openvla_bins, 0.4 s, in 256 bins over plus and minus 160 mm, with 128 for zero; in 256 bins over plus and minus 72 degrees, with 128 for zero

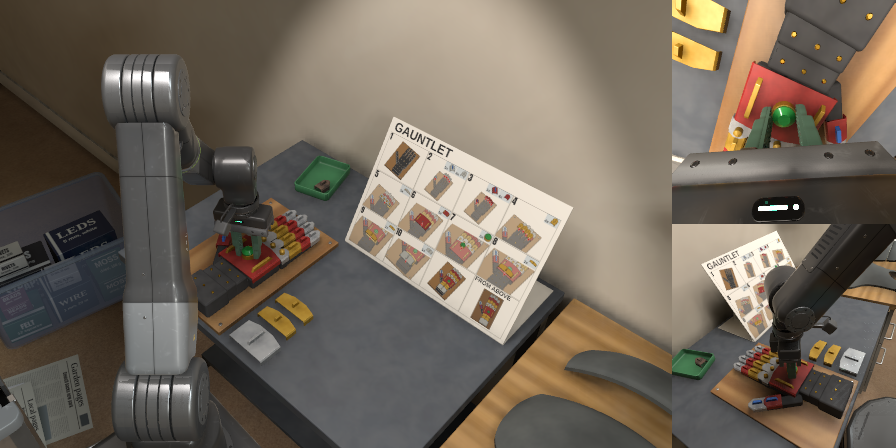R -184 56 1402, 0 72 69, -97 -16 18, 28. Base. Camera 1057, 0 -73 -69

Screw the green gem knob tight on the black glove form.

128 128 128 128 151 149 1 128 128 128
